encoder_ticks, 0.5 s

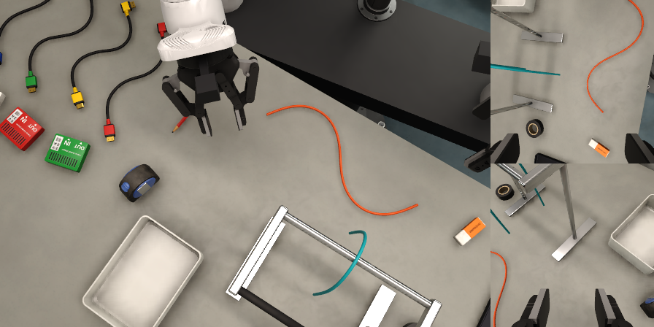R joints -35 -9 -40 119 -40 42 50, 432 -153 275, 46 40 -79, 56 -82 -9, 40. L joints 24 -16 0 107 -5 65 68, 342 177 342, 34 -23 -91, -94 -1 -34, 85. Camera 628 -27 948, -21 -10 -97, -40 92 0
1651,1949,1588,3404,1588,2525,2622,40,2326,1862,2050,3269,1995,2792,2827,85

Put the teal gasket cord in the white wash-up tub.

1515,1895,1289,3365,1631,2426,2322,40,2306,1773,2048,3350,2030,2721,2822,85
